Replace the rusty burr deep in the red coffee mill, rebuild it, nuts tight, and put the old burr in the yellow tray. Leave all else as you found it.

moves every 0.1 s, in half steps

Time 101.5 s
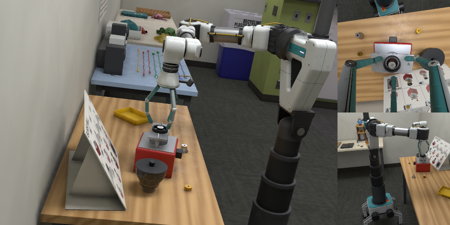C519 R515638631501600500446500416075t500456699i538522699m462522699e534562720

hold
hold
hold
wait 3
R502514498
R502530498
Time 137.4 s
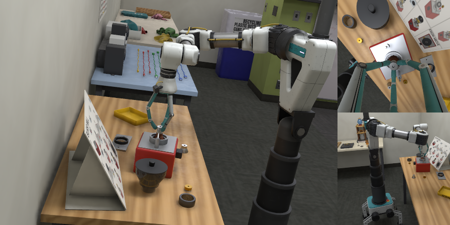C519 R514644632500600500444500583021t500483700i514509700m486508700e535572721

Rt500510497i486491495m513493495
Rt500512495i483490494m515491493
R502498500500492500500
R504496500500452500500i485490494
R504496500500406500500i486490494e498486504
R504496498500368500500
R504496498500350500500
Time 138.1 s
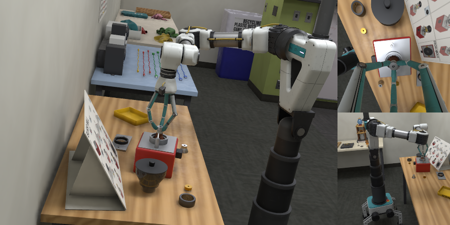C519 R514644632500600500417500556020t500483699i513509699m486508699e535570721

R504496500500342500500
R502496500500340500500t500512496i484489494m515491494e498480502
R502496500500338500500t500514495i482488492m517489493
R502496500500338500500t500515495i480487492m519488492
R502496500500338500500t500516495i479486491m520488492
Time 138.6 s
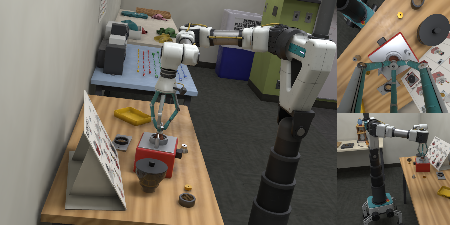C519 R514644632500600500411500455019t500484699i513509699m486508699e535567721

R502496500500340500500e498484500
R502496500502340500500
R502496500502340500500
R502496500502338500500
R502496500500338500500e498484502
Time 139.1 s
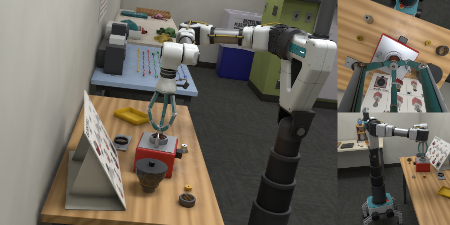C519 R514644632500600500498500400019t500484699i513509699m487508699e534565721

R502496500500338500500
R502496500500338500500
R502496500500338500500
R502496500500338500500i480485491m520486492e500488502
R502496500500340500500
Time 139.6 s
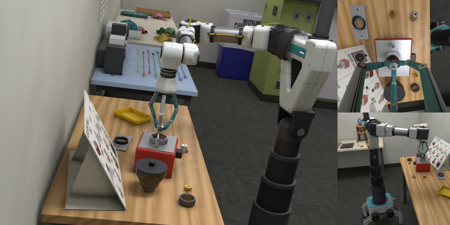C519 R515644632500600500588500452019t500484699i513509699m486508699e534562721

R500496498500340500500
R500496498500340500500e498482498
R500496498500338500500
R502496498500338500500
R502496498500346500500
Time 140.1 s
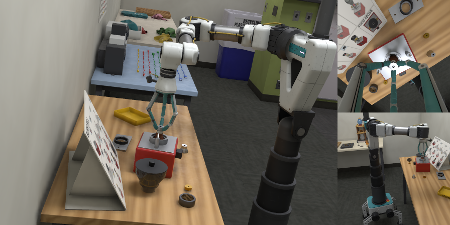C519 R514644632501600501584499555019t500484699i513509699m486508700e534559721

R502496498500386500500
Ri481484491m521488491
Rt500511497i488488495m515491494
hold
Ri487488494
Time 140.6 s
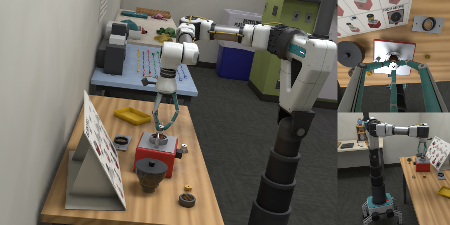C519 R514644632500600501548499588020t500483699i513508700m486508700e534559720

hold
Rt500508497i490491496m511493496
Rt500503499i497497499m504498499
R502496498498502500500t500499500i501500500m499500500
R502496498500504500500t500499500i501501500m499501500
R502498498500514500500t500498500i501501500m499501500
R504498498500552500500t500498500i502501500m498501500e500498500
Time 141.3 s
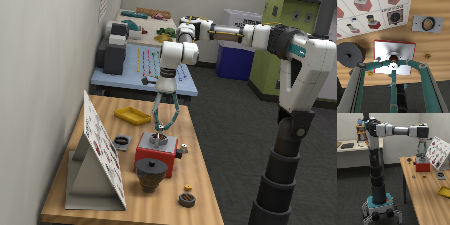C519 R514643632500600500551499586025t500481699i515510700m484510700e534559720

R504498498500598502500t500495500i505502500m495502500
R504498500500634502500t500496500m496502499
R504498500500652502500
R504498500500658500500e502512504
R502498498500658500500
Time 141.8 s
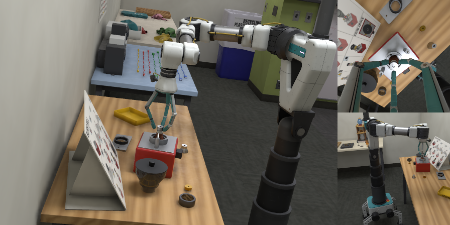C519 R514643632500600500599500514034t500477699i520512700m480512699e534560721

R504498498500660500500
R502500498500660500500e502512504
R502498498500660500500
R502498500500660500500
R504498500500660500500e502512504
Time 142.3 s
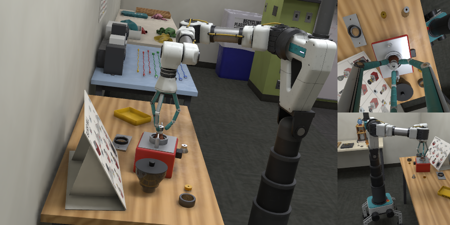C519 R514644632500600500559500420034t500477699i520512700m480512699e534562721

R504498500502660500500
R502498498500660500500
R502496498500660500500e502512502
R502498498500660500500
R502498500500660500500
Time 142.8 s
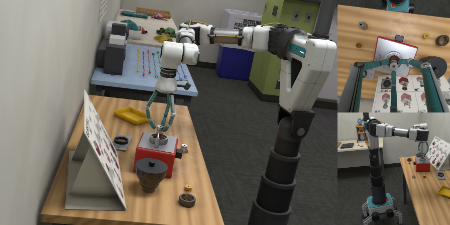C519 R514644632500600500457500410034t500477699i520512700m480512699e534565721

R502498498500660500500e502514502
R502498498500660502500
R502498498502660500500
R504498498500660500500e502512500
R504498498500660500500
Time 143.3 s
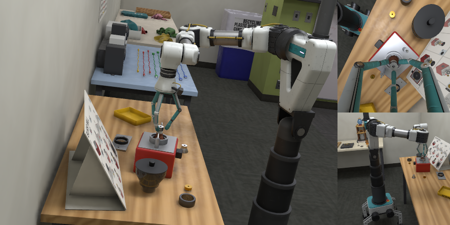C519 R514644632500600500400500495034t500477699i520512700m480512699e535568721

R504498500500660502500
R504498500500660502500
R502498500500652502500e504516504
R502498498500612500500
R502498498500566500500
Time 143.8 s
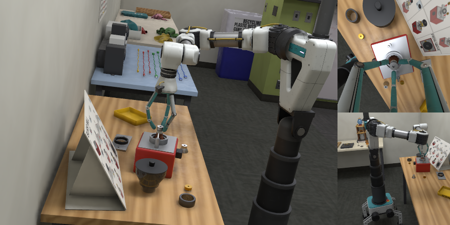C519 R514644632500600500439500579034t500477699i520512700m480512699e535571721

hold
hold
hold
hold
Rt500502500i496498499m502499500
Rt500505500i495497499m504498500
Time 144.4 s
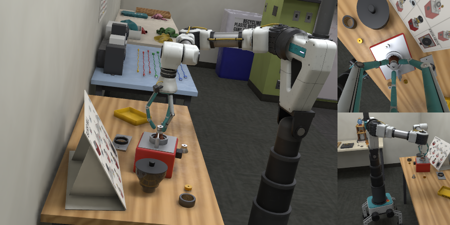C519 R514644632500600500445500583033t500477699i519511700m480512699e535571721

hold
Rt500505500i496498500m503498500
Rt500505500i496498500m503498500
Rt500499500i501500500m503498500
Rt500499500i501500500m504498500
Rt500506498i494496498m504497498
Rt500512497i487493496m510494496
Rt500512496i486492495m512493495
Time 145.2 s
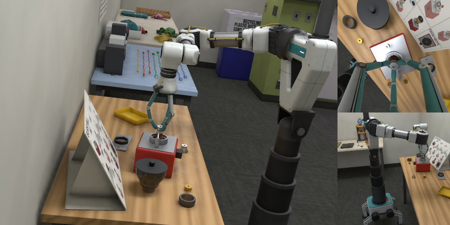C519 R514644632500600500444500583021t500483699i514508699m485508699e535571721

R502496500500492500500t500512496i485491494m514492495
R502496500500452500500
R502496500500406500500
R502496500500366500500e498486504
R502496500500348500500
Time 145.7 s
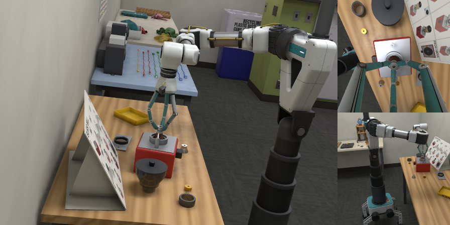C519 R514644632500600500418500557020t500484699i513509699m485507699e535570721

R502496500500342500500m515495495
R502496500500340500500t500513496i484488494m517495494e498482504
R502496498500340500500t500515495i482487492m520493493
R502496498500338500500t500516494i480486491m521492492
R502496498500338500500e498482500
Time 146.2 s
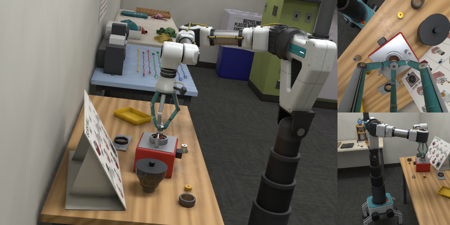C519 R514644632500600500411500455019t500484699i514509699m486507699e535567721

R502496498500338500500t500516495i480485491
R502496498500338500500m521493492
R502496498500340500500
R504496498500340500500e498484500
R504496498500340500500
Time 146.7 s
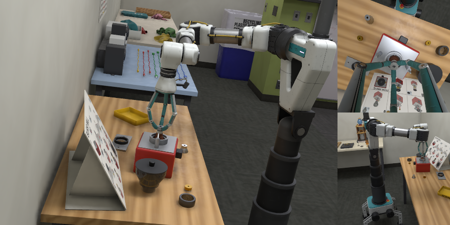C519 R514644632500600500498500400019t500485699i514509699m486508699e534564721

R504496498500338500500
R504496498500338500500
R504496498500338500500m522494492e498484498
R504496498500338500500
R504496500500338500500
